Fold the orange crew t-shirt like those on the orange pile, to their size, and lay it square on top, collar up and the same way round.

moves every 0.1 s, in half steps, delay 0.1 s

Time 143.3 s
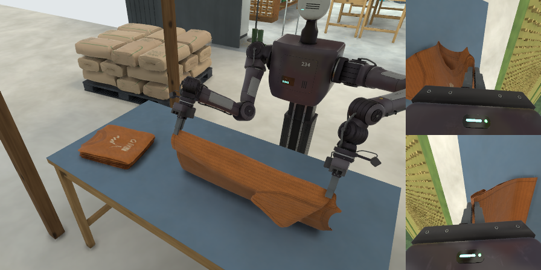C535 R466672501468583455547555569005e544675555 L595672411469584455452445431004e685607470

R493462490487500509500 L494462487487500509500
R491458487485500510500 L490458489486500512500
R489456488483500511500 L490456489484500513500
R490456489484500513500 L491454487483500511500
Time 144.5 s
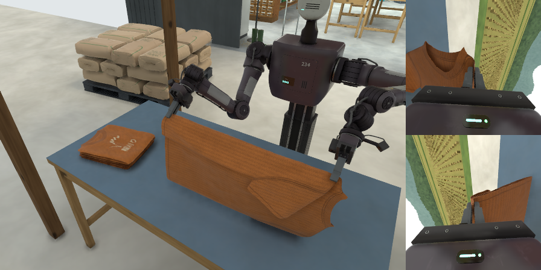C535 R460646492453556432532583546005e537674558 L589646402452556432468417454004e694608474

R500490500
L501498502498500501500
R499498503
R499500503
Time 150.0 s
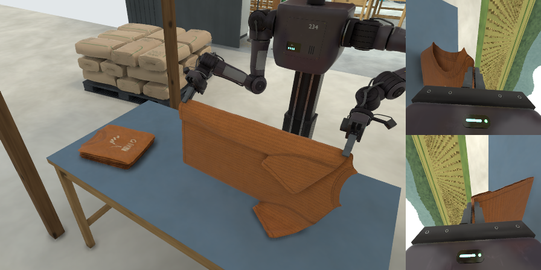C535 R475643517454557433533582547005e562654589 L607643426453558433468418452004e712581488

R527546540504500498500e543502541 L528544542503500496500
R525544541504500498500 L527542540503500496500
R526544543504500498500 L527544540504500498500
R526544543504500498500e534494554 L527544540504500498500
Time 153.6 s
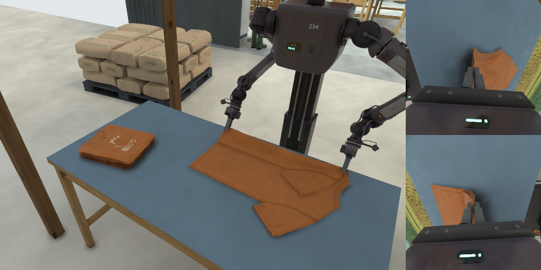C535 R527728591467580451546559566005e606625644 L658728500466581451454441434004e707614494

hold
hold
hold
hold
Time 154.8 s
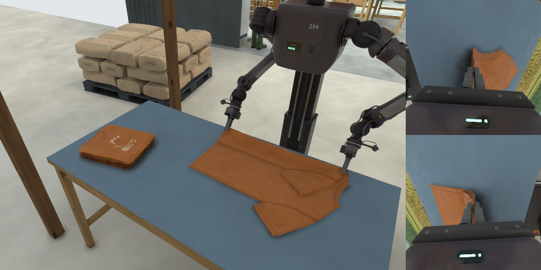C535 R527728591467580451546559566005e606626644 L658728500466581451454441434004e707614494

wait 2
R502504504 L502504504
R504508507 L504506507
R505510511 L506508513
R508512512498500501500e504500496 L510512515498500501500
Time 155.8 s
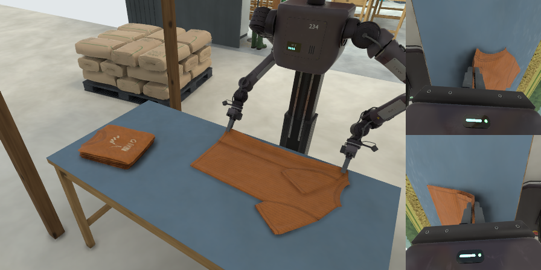C535 R530733595466580450545560565005e606625644 L661732505465580450455440435004e705619497

R513516516 L513516521
R510514515498500501500 L509514518
R507512510 L506510513500500500500
R504508507 L504508507
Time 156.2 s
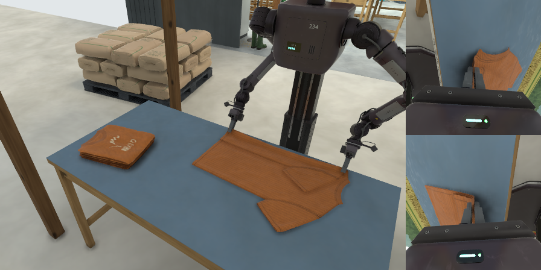C535 R533736599465579449545562565005e606625644 L663735509465579450455439435004e704623500

R502504504 L502504504
L501502502500500500500
hold
hold
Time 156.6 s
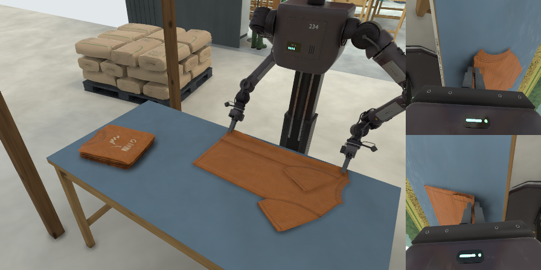C535 R533736599465579449545562565005e606625645 L664736510465579450455438435004e704624501

R500502500500500500519 L500500500500500500520
hold
hold
hold
hold
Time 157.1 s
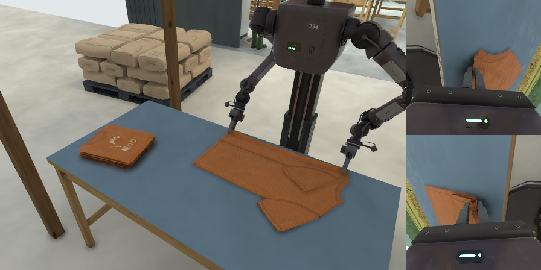C535 R533737599465579449545562565024e606625645 L664736510465579449455438435012e704624501

hold
hold
hold
R504500509 L504500507
R509498518 L510498515
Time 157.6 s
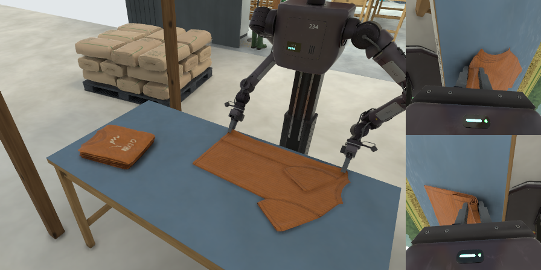C535 R533736599465579449545562565024e606625645 L664736510465579449455438435024e704624501

R513494527 L515494521e513500518
R515490530 L521490523e520494521
R515484530502500499500 L520482521502500499500e519486511
R508478525505500497500 L518476518504500496500
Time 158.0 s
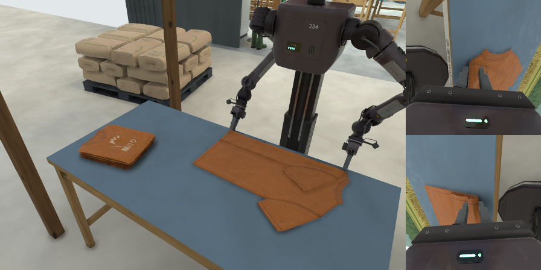C535 R537734605465579449545562565024e607622646 L668734515465579450455439435024e707624504

R503468519512500492500 L514468511512500492500
R502460513518500487500 L512462505518500487500
R500458504521500487500e517474503 L506460499520500486500
R497460499521500487500e513482500 L500460496519500488500
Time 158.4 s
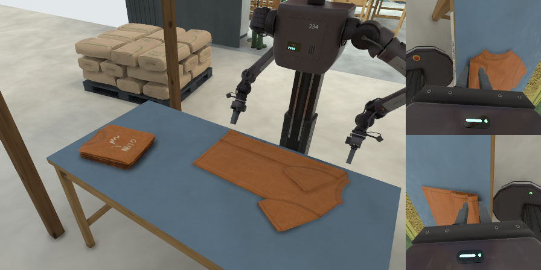C535 R538726609471586458549551571024e610616649 L671726517471586458451449429024e711615501

R492464493518500487500e502492504 L496460491519500488500
R488464490518500487500 L491462487521500487500
R485468488516500487500 L487466484519500488500
R486474485515500490500 L487472482515500490500
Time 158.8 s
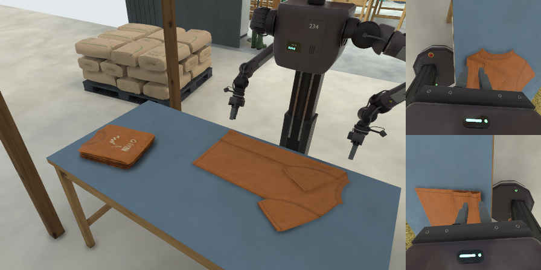C535 R536718607480594471553535577024e611613649 L670717514480594471447465423024e715598495

R488480486512500492500 L489480488512500492500
R492486488506500495500 L493486490506500495500
R495494494504500498500 L495494494504500498500
hold
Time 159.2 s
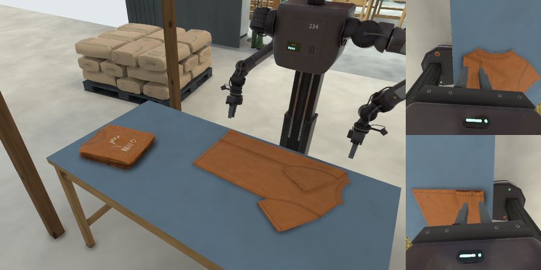C535 R534714604485596478555527579024e608615651 L668713512485596478445473421024e717588495

L500500500
hold
R498502501499500498516 L497500499500500500520
R495498494501500497500 L489498492
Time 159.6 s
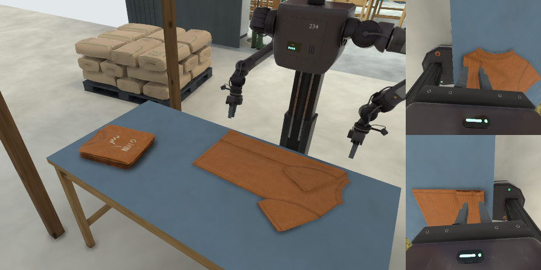C535 R534714604485596478555526579024e608616651 L668713512485597479445474420024e718587495

R488494486 L477492485501500497500
R482492473504500498500 L461486477504500496500
R476488465507500496500 L450482467507500496500
R469484457506500495500 L440480456507500496500
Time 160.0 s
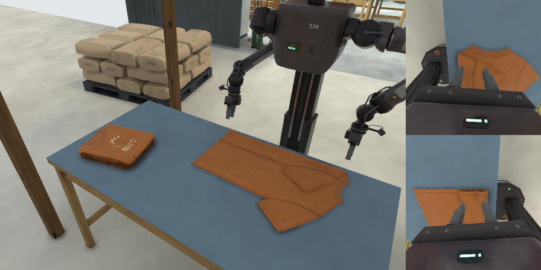C535 R531712600487597481555524580040e605619651 L661711507487597481445477420044e717586495

R466484454506500495500e453562477 L433478451508500494500
R465486453508500494500e449572465 L430478450508500494500
R467486452508500494500e440574452 L429480448508502494500
R467488452508500494500e435574438 L432484449508500494500
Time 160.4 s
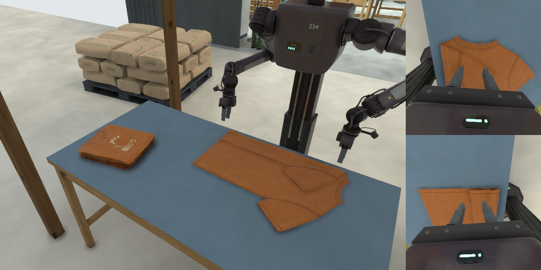C535 R524708589491599486556517581040e594632647 L646706496490599486444483419044e715588492

R467492452506500495500e417564446 L436488449508500494500
R470496459505500497500e378528508 L447494457506500495500
R478500469505500497500e356490552 L457498468504500496500
R484502477504500496500e360474546 L462498474503500496500
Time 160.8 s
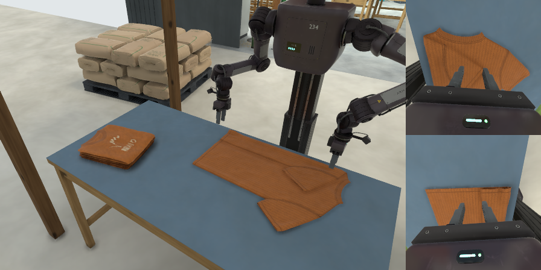C535 R516706579493599491556511582040e575644640 L633703485494599491444489418044e705598484

R484500472502500495500e370472523 L458500470504500498500
R477500463e378474499 L444502456504500498500
R469500453503500496500e384478478 L435502447
R468502449e394480464 L432500445501500497500
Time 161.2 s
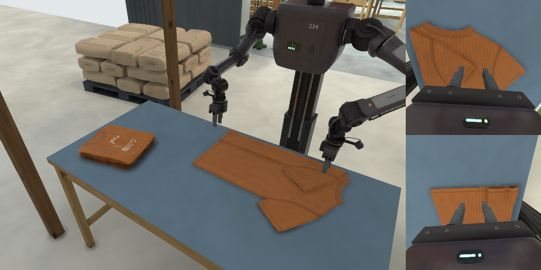C535 R511706572495600493556508582040e545638646 L622703477495600494443492418044e695604478

R467500452502500499500e411482457 L430500446504500498500e427516472
R468500454501500497500e425482453 L433502447504500498500
R469500451501500497500e435484447 L435502446
R469502451502500499500e445488445 L432504445502500499500
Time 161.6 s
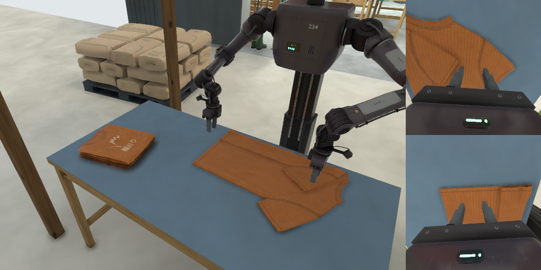C535 R503706560497600495557505582040e524634636 L606703464497600496443495418044e679608472

R467502452502500499500e453490443 L432506445
R466502450502500499500e460490442 L432506445502500499500
R469502448501500497500e462488438 L432508445501500497500
R469504448501500497500e465486439 L431508443501500497500
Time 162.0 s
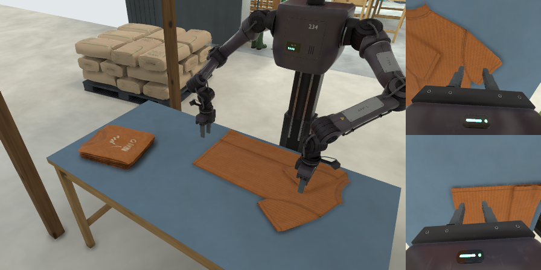C535 R496707549498600497557503582040e513631624 L590705451498600498443497418044e661610469

R469504453502500499500e470484441 L435510446
R472504458502500499500e477486445 L442512451502500499500
R478504466502500499500e484488454 L455510460
R486504476e489490465 L470506471
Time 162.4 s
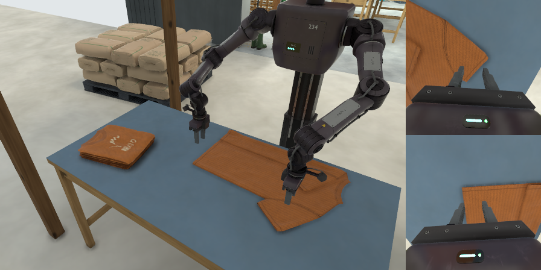C535 R489708539500600499557501582040e507628611 L576707440500600500443500418044e638610472

R491502487e494494479 L482504482
R497500495 L494502492
hold
hold
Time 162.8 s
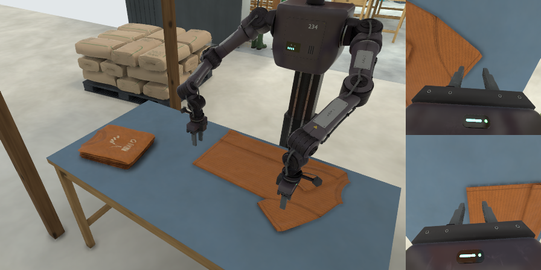C535 R487708536500600500557500582040e505626606 L572708436500600500443500418044e627609475

hold
R503500501
hold
R505500502 L504498504
hold
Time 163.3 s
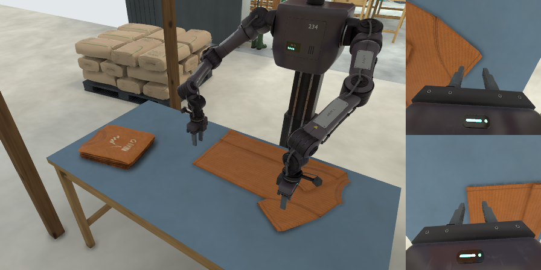C535 R487708536500600499557501582040e505627606 L572708436500600500443500418044e627609475

L505500502
hold
hold
hold
R501506502e498508496 L503508501e493508504
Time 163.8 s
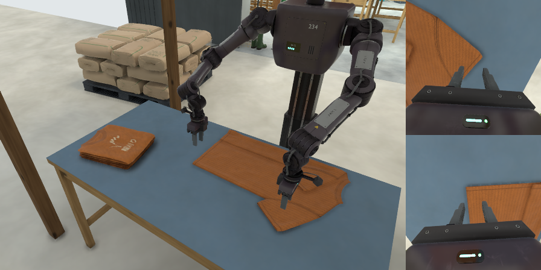C535 R487708536500600499557501582040e505627606 L572708436500600500443500418044e628609475

R501522502e498522496 L503522501e493524504
R503538501e500536496 L501538502e493536504
R503548501e501542497 L501548502e489542505
R501548502e501542497 L501548502e489542505
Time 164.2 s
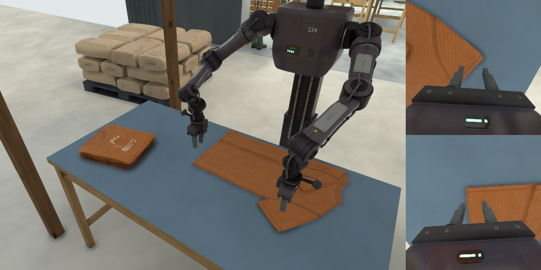C535 R487713536500600499557501582040e505631606 L572713436500600500443500418044e628614475

R501542502e501540497 L502542504e493540504
R503534501e501538497 L503534501e498538501
R503534501e498538496 L503534501e496538502
R503534501e498538496 L504534503e497536499
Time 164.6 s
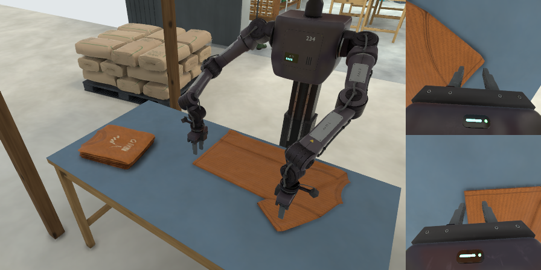C535 R487723536500600499557501582040e505640606 L572723436500600500443500418044e627623476

R501524502e496536497 L502524504e504532496
hold
hold
L503498501
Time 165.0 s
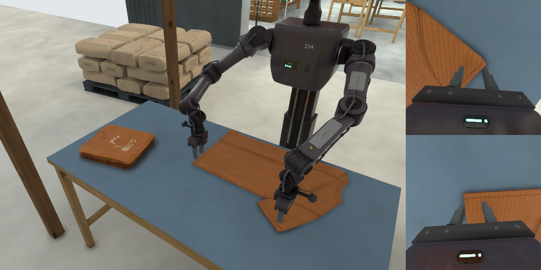C535 R487728536500600500557500582040e505647607 L572728436500600500443500418044e628629475

R503502501
hold
R502502499 L503502501
R503506501 L503504501
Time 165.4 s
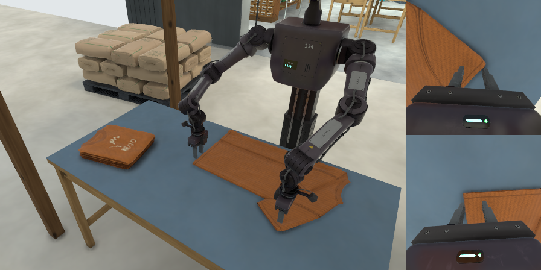C535 R487728536500600499557501582040e505646606 L572728436500600500443500418044e628629475

R503510501e496496496 L503510501
R501516502e492492493 L501516502
R500520500500500500500e496496491 L499520503
R503524501 L500524500
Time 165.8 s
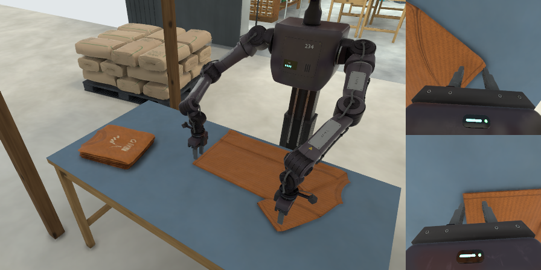C535 R487730536500600500557501582040e504646606 L572730436500600500443500418044e626630476

R502524499500500500500 L502532504502500499500
R501528502 L504536509504500498500
R501528502 L501526502500500500500
R501524502e505508493 L499516494496500502500e471508530
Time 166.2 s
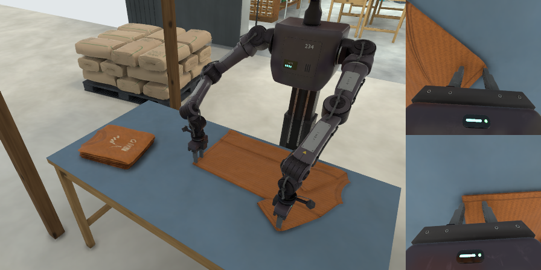C535 R487736535500600500557500582040e505647605 L572737437500600501443501418044e616632484

R503518501 L502512495e480504523
R503512501500500500500 L503512501e491504513
R504512503 L507514505e504504498
R503508501 L505506502e504500496
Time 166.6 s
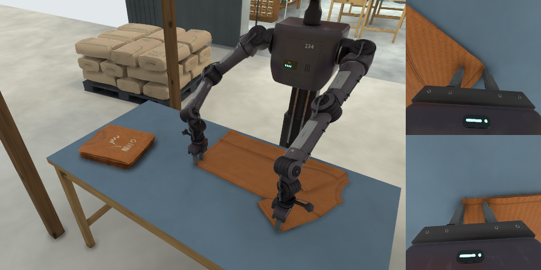C535 R487740535500600500557500582040e506648604 L571740436500600500443500418044e612634488

Le502502499
hold
hold
R503508501500500500490 L505506502501500497490
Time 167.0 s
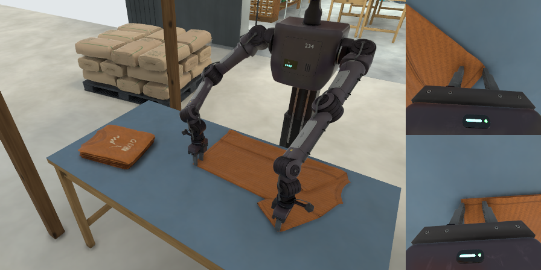C535 R487740535500600500557500582040e506648603 L571740436499600500443500418044e613633487

R503508501500500500490 L505506502501500497490
R503508501500500500490 L506506504500500500490
hold
hold
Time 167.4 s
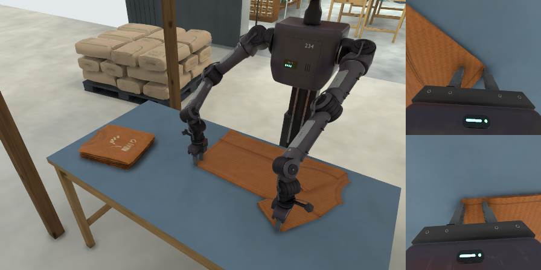C535 R487740535500600501557499582040e506648603 L571740436500600500443500418044e612634488

R503508501498500501497 L504506504499500498494
hold
hold
hold
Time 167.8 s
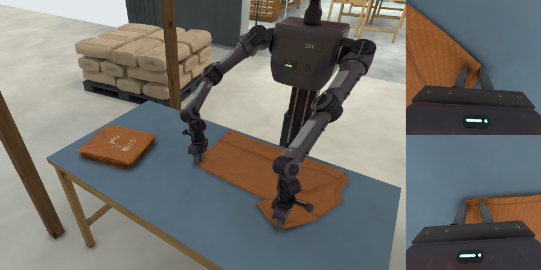C535 R487740535500600500557500582028e506648603 L571740436500600500443500418029e612634488

hold
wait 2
R501508502500500500490 L504506504502500499490
R501508502500500500490 L504506504502500499490
R503508501500500500490 L504506504500502500490
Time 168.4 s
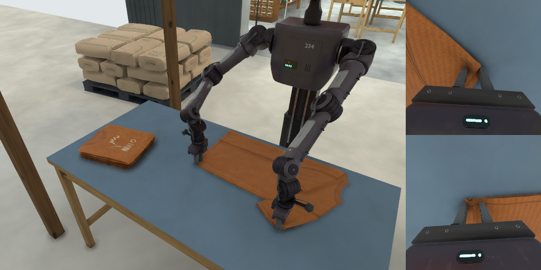C535 R487740535500600501557499582028e506648603 L571740436500600500443500418029e612634488

hold
L504506504500500500490
R501508502498500501497
hold
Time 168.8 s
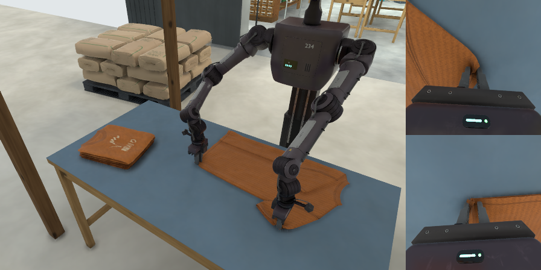C535 R487740535500600501557499582019e506648603 L571740436500600500443500418015e612634488

hold
hold
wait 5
R501508502500500500492 L506506504500500500492
R501508502500500500492 L506506504500500500492
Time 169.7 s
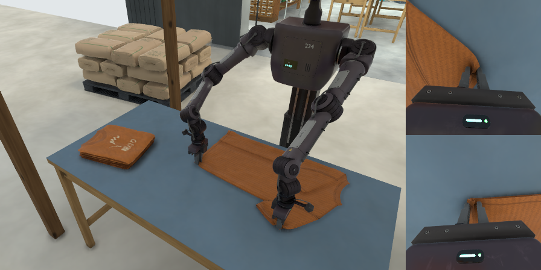C535 R487740535500600500557500582016e506648603 L571740436500600500443500418015e612634488

R501508502500500500492 L506506504502500499492
hold
hold
L504506503499500498495
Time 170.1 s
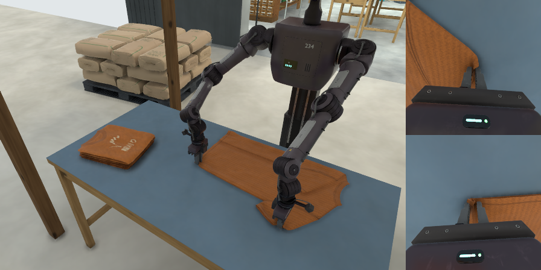C535 R487740535500600500557500582016e506648603 L572740436500600501443500418005e612634488

hold
hold
R502508504
hold
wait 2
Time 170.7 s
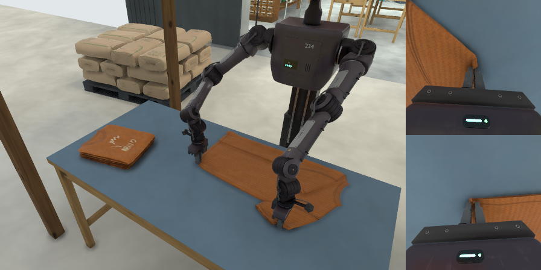C535 R487740535500600500557500582007e506648603 L571740436500600500443500418003e612634488

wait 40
R502504504498500501500 L504504504499500503500e518496482
R502502504 L505496506497500504500e533492468
R502498504496500502495 L509484509e562494451
R504492503496500504500 L509464504496500502500e585490442
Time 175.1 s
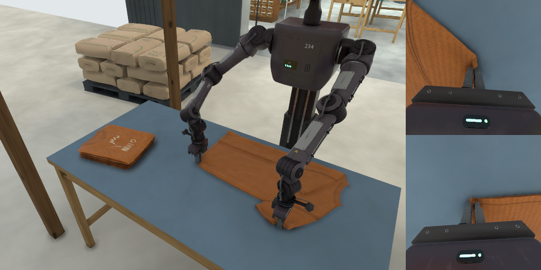C535 R487740535500600499557501582007e506648604 L572740436499600499443499418003e615633484

R504486504492500506500 L505448502491500504500
R502482504490500507500 L506446508492500506500
R503486505491500504500 L508450516492502506500
R503488505491500504500 L511452517490500507500
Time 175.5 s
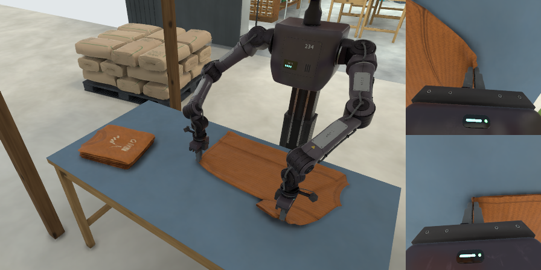C535 R487737536495600493557508582003e506647610 L573729437496600493443492418003e634630473

R504488504490500507500 L514454520490500507500
R505488506490500507500 L516456523492500506500
R506488508492500506500 L518458527492500506500
R506490508492500506500 L519460529492500506500
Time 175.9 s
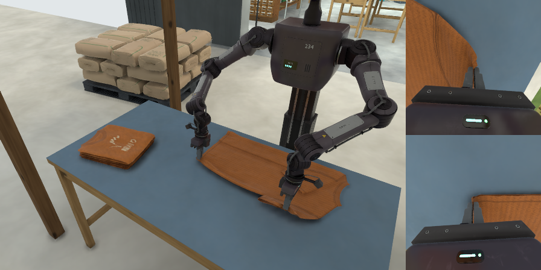C535 R488734537491599486556516581003e505644617 L576718442491599486444483419003e649626468

R506490508492500506500 L521462532492500506500
R507490510489500505500 L523464533492502506500
R507492510489500505500 L524470535492502506500
R508492512492500506500 L524474535492500506500
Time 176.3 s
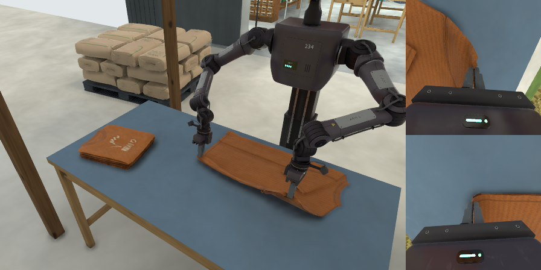C535 R490732539487597480555524580003e505641624 L581710449486597480444475421003e661624467

R507492510492500506500 L525476537492500506500
R507494510492500506500 L528478537491500504500
R508494512492500506500 L529480539491500504500
R509494513492500506500 L529482539494500505500
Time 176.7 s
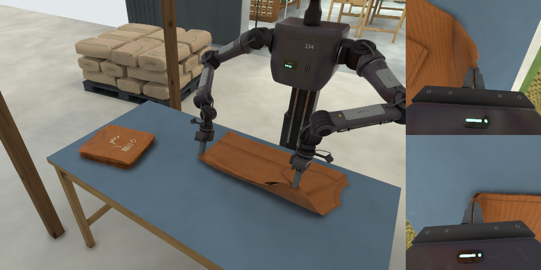C535 R491730541482595474554532578003e505637630 L586704457482595473446468422003e670623468

R509496513491500504500 L530484541494500505500
R510496511491500504500 L531486543492500506500
R508496512492500506500 L531488543492500506500
R508496512492500506500 L531492543491500504500
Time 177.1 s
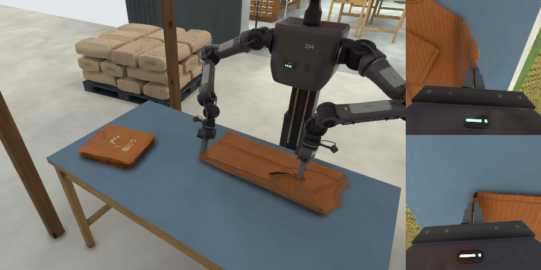C535 R493729543478592468553539576003e505633635 L593701466478592468447461424003e679622470

R510498511492500506500 L528496542491500504500
R508500512490500507500 L528500542492500506500
R508500512489500505500 L530502541492500506500
R509500513491500504500 L531506543492500506500
